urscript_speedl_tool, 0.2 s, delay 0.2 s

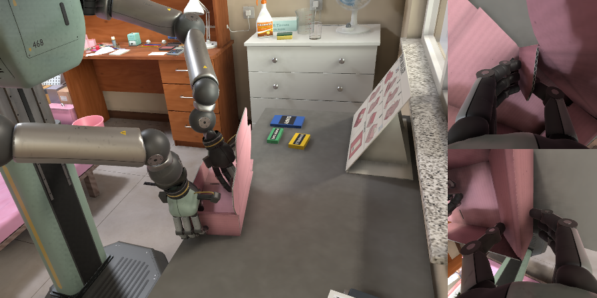R -132 638 752, 16 93 32, -15 34 -93, 57, tips 0 -39 145, 23 20 146, 0 35 146, -23 37 147. L -26 657 922, 33 94 -10, 45 -25 -86, 0, tips 0 5 144, 23 -10 146, 0 -11 145, -23 -10 141. Base. Camera 1439, -5 49 87, 100 10 0

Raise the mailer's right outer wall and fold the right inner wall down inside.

speedl(in_tool([-0.001, 0.004, 0.003, -0.22, -0.04, -0.02]), a=5) # right
rq_move(183) # right
set_thumb([0.000, 0.006, 0.001]) # right
set_index([0.000, -0.006, 0.001]) # right
set_middle([0.000, -0.005, 0.000]) # right
set_ring([0.000, -0.006, 0.000]) # right
speedl(in_tool([0.000, 0.000, 0.000, 0.00, 0.00, 0.00]), a=5) # left
rq_move(255) # left
set_thumb([0.000, 0.000, 0.000]) # left
set_index([0.000, 0.000, 0.000]) # left
set_middle([0.000, 0.000, 0.000]) # left
set_ring([0.000, 0.000, 0.000]) # left
set_base([0.000, 0.000, 0.00])
